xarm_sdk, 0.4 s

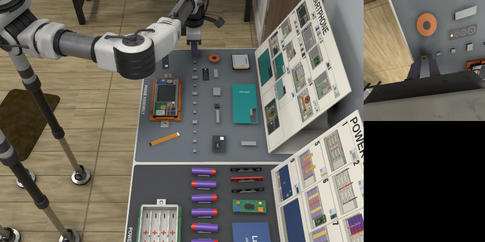R 715 185 23, 0 0 -100, -2 -100 0, 20. Base. Camera 705 -830 936, -3 61 -79, 100 0 -4
arm.set_servo_cartesian([714.7, 185.4, 23.3, 179.9, -0.1, -1.3])
arm.set_gripper_position(157)
base.move(0.0, 0.0, 0.0)

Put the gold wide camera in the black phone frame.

arm.set_servo_cartesian([714.6, 185.1, 22.4, 179.9, -0.1, -1.8])
arm.set_gripper_position(71)
